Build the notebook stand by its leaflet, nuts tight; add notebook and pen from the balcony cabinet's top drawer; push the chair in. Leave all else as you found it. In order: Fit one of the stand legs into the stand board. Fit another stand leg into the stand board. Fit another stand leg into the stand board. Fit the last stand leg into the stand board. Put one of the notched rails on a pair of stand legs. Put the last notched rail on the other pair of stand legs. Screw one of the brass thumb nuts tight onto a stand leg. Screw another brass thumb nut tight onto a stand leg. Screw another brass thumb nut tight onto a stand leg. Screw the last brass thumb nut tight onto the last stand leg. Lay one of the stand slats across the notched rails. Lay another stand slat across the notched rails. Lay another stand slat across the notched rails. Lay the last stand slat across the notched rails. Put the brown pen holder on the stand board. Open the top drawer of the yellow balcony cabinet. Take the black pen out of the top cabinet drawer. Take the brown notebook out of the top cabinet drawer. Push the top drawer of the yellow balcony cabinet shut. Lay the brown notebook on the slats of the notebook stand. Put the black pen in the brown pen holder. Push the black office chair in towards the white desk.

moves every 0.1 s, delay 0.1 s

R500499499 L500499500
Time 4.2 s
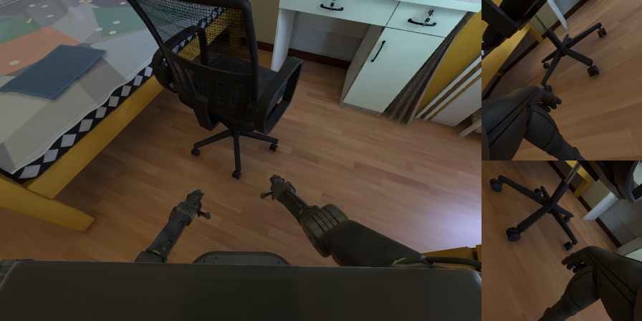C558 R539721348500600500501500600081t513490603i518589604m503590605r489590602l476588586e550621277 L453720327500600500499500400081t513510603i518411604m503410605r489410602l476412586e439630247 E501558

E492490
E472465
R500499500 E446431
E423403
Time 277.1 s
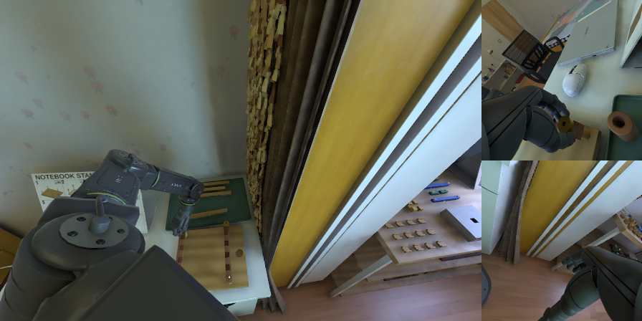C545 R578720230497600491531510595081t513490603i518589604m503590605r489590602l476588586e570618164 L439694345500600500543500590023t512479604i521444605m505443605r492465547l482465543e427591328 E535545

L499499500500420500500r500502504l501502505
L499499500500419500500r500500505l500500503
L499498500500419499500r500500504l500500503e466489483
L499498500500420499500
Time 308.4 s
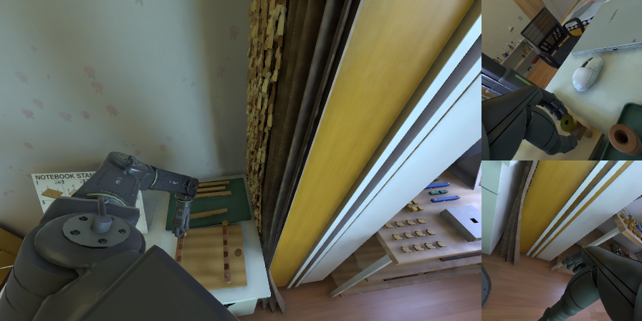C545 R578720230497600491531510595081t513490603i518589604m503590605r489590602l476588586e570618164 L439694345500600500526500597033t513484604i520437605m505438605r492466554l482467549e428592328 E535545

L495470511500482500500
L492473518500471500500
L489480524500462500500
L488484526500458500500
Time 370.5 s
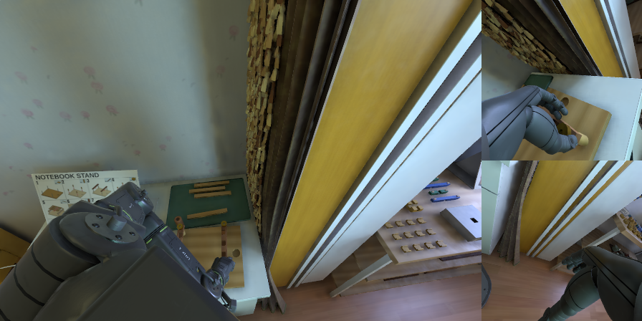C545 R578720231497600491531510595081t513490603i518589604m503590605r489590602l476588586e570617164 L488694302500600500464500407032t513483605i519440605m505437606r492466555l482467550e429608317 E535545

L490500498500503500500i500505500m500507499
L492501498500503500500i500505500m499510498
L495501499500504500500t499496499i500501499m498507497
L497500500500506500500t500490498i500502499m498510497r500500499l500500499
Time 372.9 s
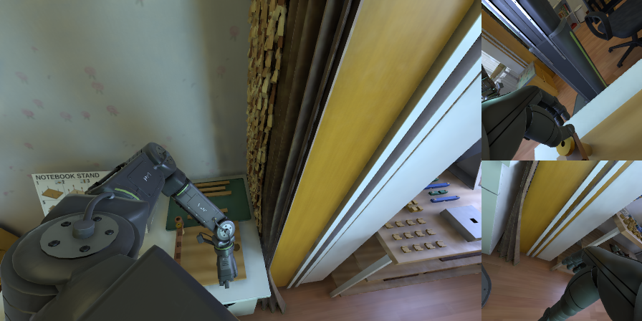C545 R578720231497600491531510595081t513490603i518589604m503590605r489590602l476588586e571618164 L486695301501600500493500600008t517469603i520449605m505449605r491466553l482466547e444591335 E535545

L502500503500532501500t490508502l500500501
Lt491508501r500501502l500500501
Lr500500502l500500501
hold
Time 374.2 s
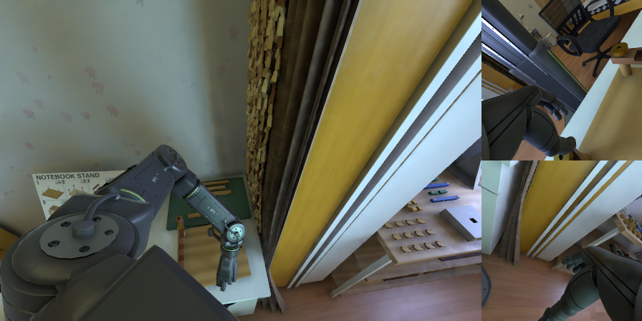C545 R578720231497600491531510595081t513490603i518589604m503590605r489590602l476588586e570618165 L486695302500600500516500599036t510487604i520439605m505438605r492466556l482468550e449593335 E535545

L499500500500441500500t500501500
L498499500500438500500t504490501
L498499500500437500500t504488501
L498499500500439499500t503489501
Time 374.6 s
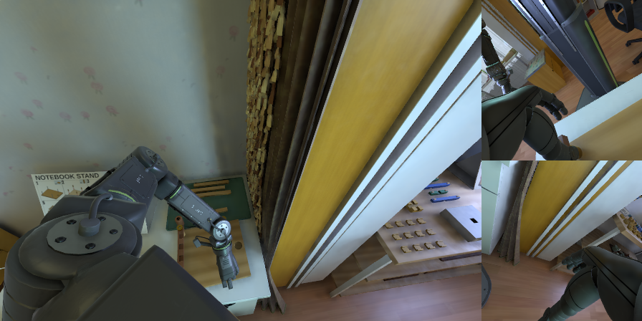C545 R578720230497600491531510595081t513490603i518589604m503590605r489590602l476588586e570618164 L486695302500600500459500591043t509494604i520438605m505438605r492466556l482468550e437592332 E535545

L499499500500448499500
L499499500500461499500t501497500
L499499499500476499500
hold
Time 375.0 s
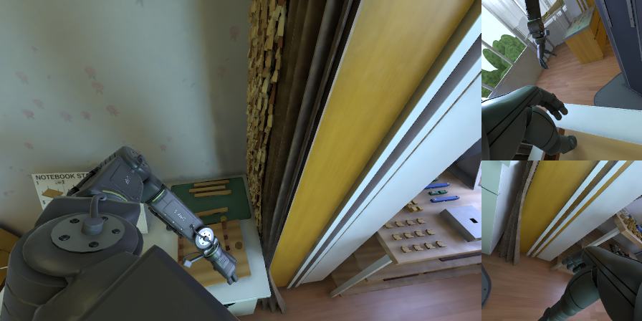C545 R578720231497600491531510595081t513490603i518589604m503590605r489590602l476588586e571618164 L486695302500600500415500553033t512483604i520438605m505438605r492466556l482468550e430589330 E535545

hold
hold
hold
hold
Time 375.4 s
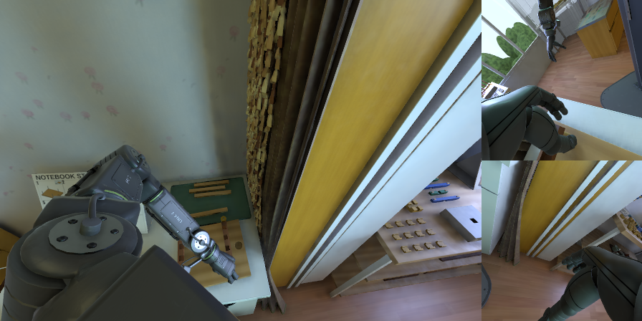C545 R578720231497600491531510595081t513490603i518589604m503590605r489590602l476588586e570618164 L486695302500600500410500544032t512483604i520438605m505438605r492466556l482468550e429589331 E535545

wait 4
L500492499
L500485499500499500500
L501480500500496500500
L501482501500491501500
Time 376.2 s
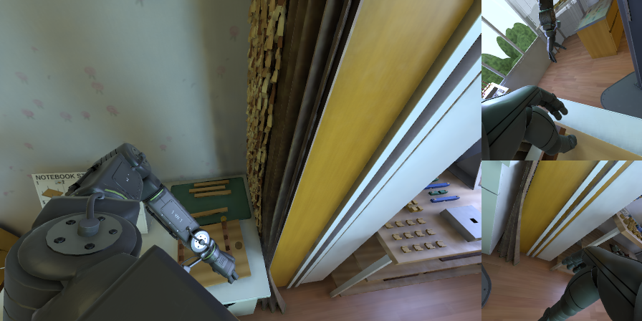C545 R578720231497600491531510595081t513490603i518589604m503590605r489590602l476588586e570618164 L486693302501600500410501544032t512483604i520438605m505438605r492466556l482468550e430587332 E535545

L501487502500485501500e501489505
L502493503500480500500e495497499
L502497503500477500500e489503494
L503499504501476500500e488507492
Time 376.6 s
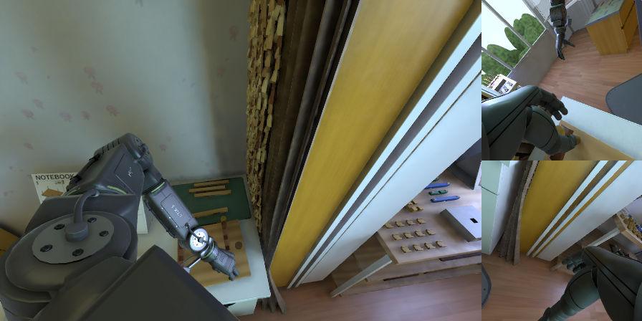C545 R578720231497600491531510595081t513490603i518589604m503590605r489590602l476588586e570618164 L486688302500600500405500532032t512483604i520438605m505438605r492466556l482468550e431583334 E535545

L503499503500476500500e486509490
L503500504500476500500e485511488
L503499504500475500500e485511487
L503500504501475500500e486512487
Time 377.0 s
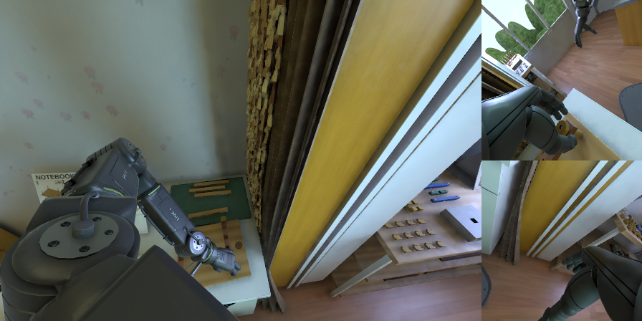C545 R578720231497600491531510595081t513490603i518589604m503590605r489590602l476588586e570617164 L488688304500600500400500506032t512483604i520438605m505438605r492466556l482468550e427585331 E535545

L503500504501475500500
L503500504501475500500
L503499504500475500500
L504499503500475500500
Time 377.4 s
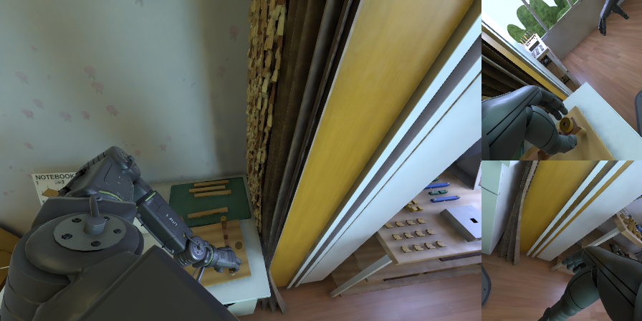C545 R578720231497600491531510595081t513490603i518589604m503590605r489590602l476588586e571617164 L489688305500600500402500479032t512483604i520438605m505438605r492466556l482468550e424588328 E535545

L504500503500476500500
L504500503501476500500
L503500503501475500500e506513496
L503499504501475500500
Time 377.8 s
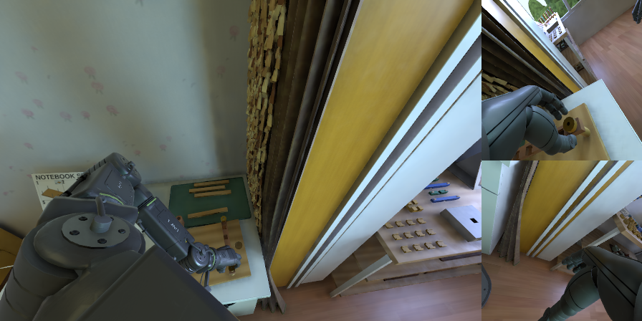C545 R578720231497600491531510595081t513490603i518589604m503590605r489590602l476588586e570617164 L490688307500600500411500454032t512483604i520438605m505438605r492466556l482468550e424592326 E535545

L504499504500475499500
L503500504500477500500
L502500502500483500500
hold
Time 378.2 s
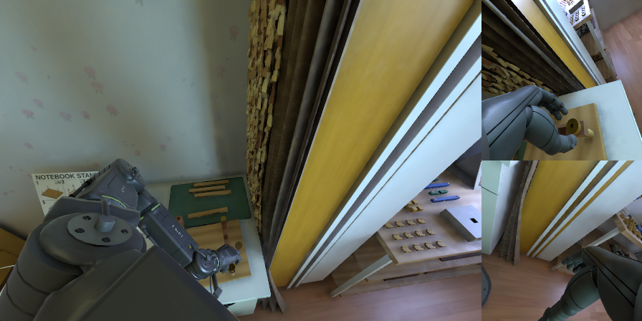C545 R578720231497600491531510595081t513490603i518589604m503590605r489590602l476588586e570617164 L491688308500600500427500432032t512483604i520438605m505438605r492466556l482468550e426596325 E535545

hold
hold
hold
L500505500
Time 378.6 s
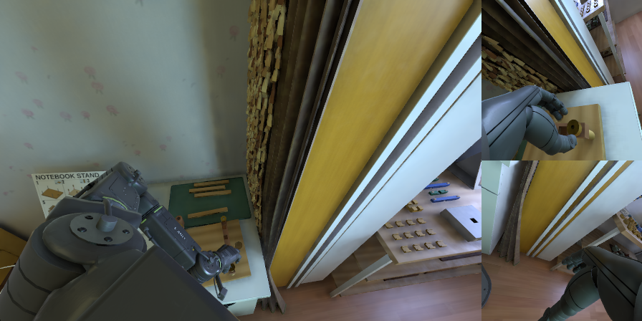C545 R578720231497600491531510595081t513490603i518589604m503590605r489590602l476588586e570617164 L491688308500600500433500426032t512483604i520438605m505438605r492466556l482468550e426597324 E535545

L501509501
L501513501
L501513500
L500512500
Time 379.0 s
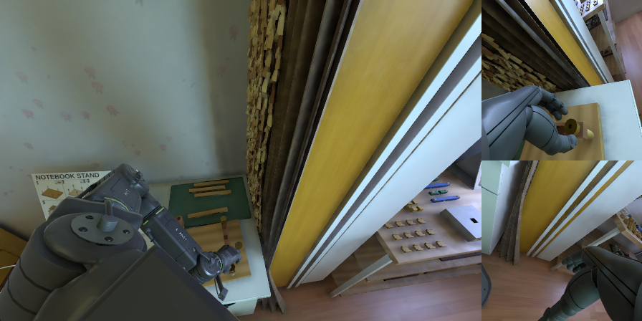C545 R578720231497600491531510595081t513490603i518589604m503590605r489590602l476588586e570617164 L492691309500600500433500426032t512483604i520438605m505438605r492466556l482468550e427598324 E535545

L500510500e507505500
L500507500
hold
hold
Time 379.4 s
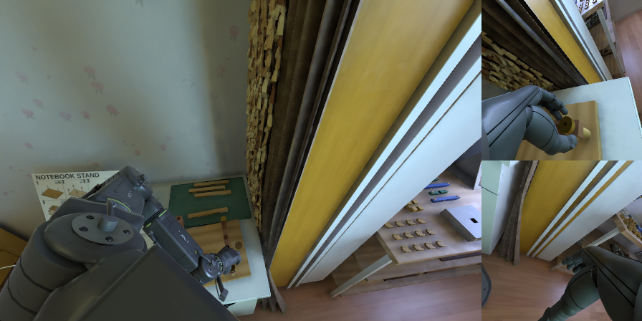C545 R578720231497600491531510595081t513490603i518589604m503590605r489590602l476588586e570617164 L492694309500600500433500426032t512483604i520438605m505438605r492466556l482468550e429600324 E535545

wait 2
L499500499501501500500t500495500i500506500m500505500
L499500499500502500500t500490500i500510500m500510500
L499501499500503500500t500496500i500502500m500502500r500500499l500500499
L499500500500503500500t501489498i500505499m500505499r500500498l501500498
